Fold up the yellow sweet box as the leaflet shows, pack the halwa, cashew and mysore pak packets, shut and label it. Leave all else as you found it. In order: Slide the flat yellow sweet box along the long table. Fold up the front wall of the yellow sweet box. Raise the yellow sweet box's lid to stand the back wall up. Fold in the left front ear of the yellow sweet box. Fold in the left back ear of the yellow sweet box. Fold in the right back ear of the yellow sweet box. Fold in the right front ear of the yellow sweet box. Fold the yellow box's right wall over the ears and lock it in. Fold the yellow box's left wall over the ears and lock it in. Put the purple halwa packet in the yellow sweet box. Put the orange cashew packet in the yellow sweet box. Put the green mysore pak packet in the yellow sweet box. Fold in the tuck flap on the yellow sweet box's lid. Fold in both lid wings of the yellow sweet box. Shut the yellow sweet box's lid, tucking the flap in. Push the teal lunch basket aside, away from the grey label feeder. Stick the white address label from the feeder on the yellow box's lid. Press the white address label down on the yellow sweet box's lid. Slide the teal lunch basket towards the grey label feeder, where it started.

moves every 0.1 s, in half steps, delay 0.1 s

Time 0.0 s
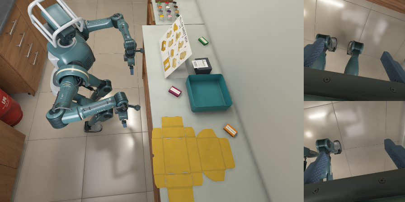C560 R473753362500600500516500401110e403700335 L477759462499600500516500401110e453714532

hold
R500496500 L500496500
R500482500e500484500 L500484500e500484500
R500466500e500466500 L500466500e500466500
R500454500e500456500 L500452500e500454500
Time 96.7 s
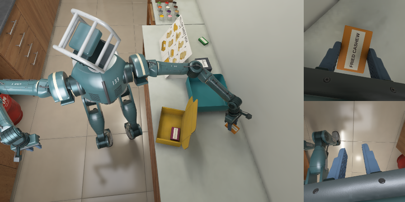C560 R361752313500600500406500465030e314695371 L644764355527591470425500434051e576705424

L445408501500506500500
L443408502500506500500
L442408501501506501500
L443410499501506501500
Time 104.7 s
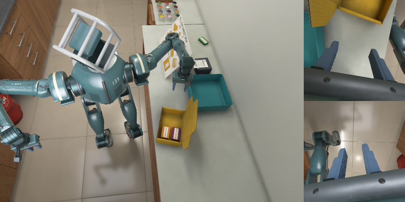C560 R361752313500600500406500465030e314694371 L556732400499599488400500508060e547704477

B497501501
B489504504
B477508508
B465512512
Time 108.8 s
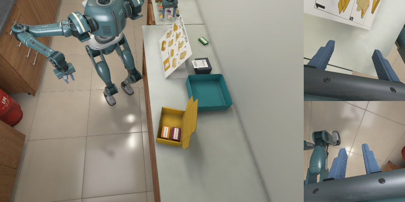C560 R381752425500600500421500439030e319695468 L552733581503598481402499480074e499705640

L575518554486500496500
L581522543485502495500
L586524536486502496500
L589526525486502496500
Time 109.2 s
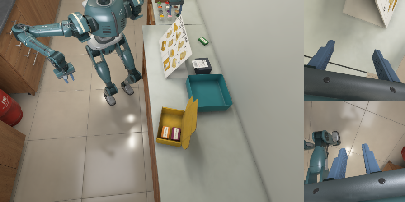C560 R381752425500600500421500439030e319695468 L567736590505596471402500481074e501707640

L591526515486502496500e552514483
L593526503486500496500
L594526494486500496500
L594528489486500496500
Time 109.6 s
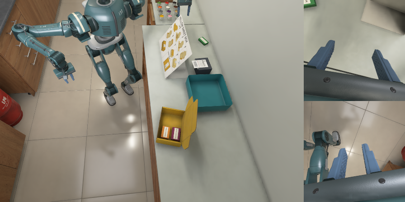C560 R381752425500600500421500439030e319694468 L589743593507591460402499482074e514709635

L587526487486500496500
L556516491492498497500
L522504494
hold
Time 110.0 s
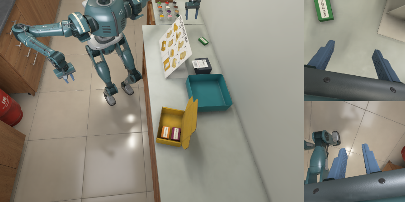C560 R381752425500600500421500439030e319694468 L601747592508588454402500482074e522709631

hold
hold
hold
L500500497
hold
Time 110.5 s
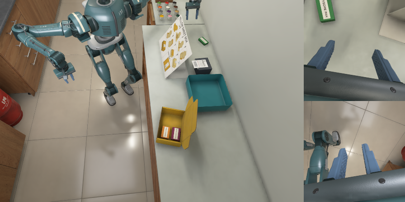C560 R381752425500600500421500439030e319694468 L601746591509589454402500481074e522709631

hold
hold
L528520480501490501500
L559540461505480503500
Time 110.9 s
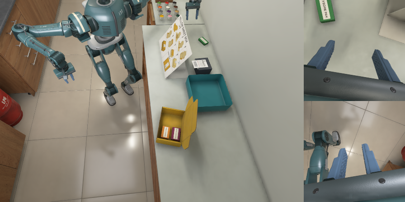C560 R381752425500600500421500439030e319694468 L601747591509589454402500481074e524708630

L572550452510474505500
L571550453510472505500
L571548456510472502500
L571548456510474502500
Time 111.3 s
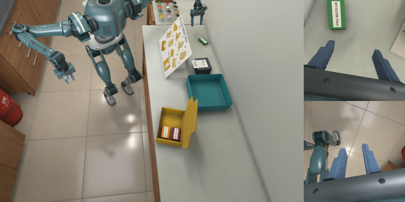C560 R381752425500600500421500439030e319694468 L616757581514592462407498463074e537706619

L572548455508474503500
L566546457507474502500
L540528473506484500500
L513510491
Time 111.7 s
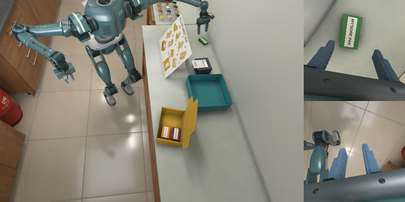C560 R381752425500600500421500439030e319694468 L630767572518594471415499447074e548705606

L503500500
hold
L501504499
L505526493500498500500
